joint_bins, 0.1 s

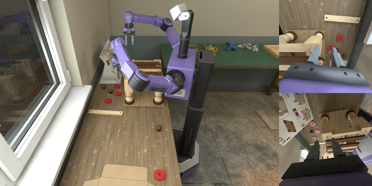R joints 138 41 62 81 110 114 73, 491 -166 342, -13 41 -90, -95 -31 0, 40. L joints 131 51 75 108 -18 -122 13, 435 195 269, 0 -1 -100, 100 8 0, 40. Torso joints 686. Base. Camera 14 1183 897, 22 -77 -60, -96 -28 0

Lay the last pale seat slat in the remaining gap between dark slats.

128 128 128 128 128 128 128 109 128 131 123 126 122 133 141 125 127 128 128 128
